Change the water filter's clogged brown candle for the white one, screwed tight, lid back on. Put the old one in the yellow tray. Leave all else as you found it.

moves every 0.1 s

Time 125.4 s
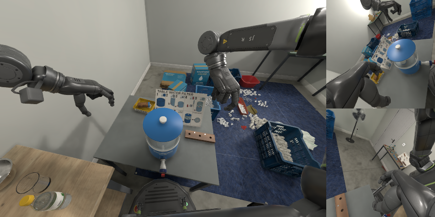C549 R558580327505599491547490412052t514513625i524580625m506580625r490540566l479539559e589513298 L440578317500600500425500434069t515496624i524411625m507411625r490460566l479461559e366549251 E496546

hold
hold
L502499500
hold
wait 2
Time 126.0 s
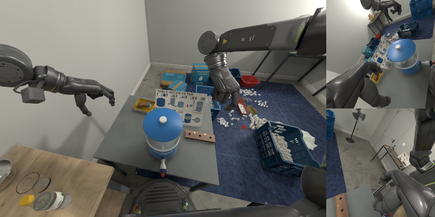C549 R558580327505599491547490412052t514513625i524580625m506580625r490540566l479539559e589513298 L440578317500600500425500434069t515496624i524411625m507411625r490460566l479461559e366549251 E496546

hold
hold
hold
hold
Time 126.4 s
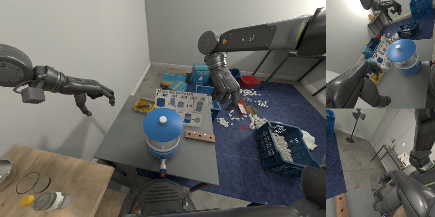C549 R558580327505599491547490412052t514513625i524580625m506580625r490540566l479539559e589513298 L440578317500600500425500434069t515496624i524411625m507411625r490460566l479461559e366549252 E496546

hold
hold
hold
hold
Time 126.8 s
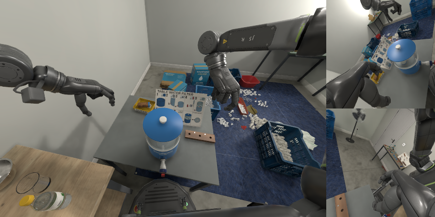C549 R558580327505599491547490412052t514513625i524580625m506580625r490540566l479539559e589513298 L440578317500600500425500434069t515496624i524411625m507411625r490460566l479461559e366549252 E496546

done
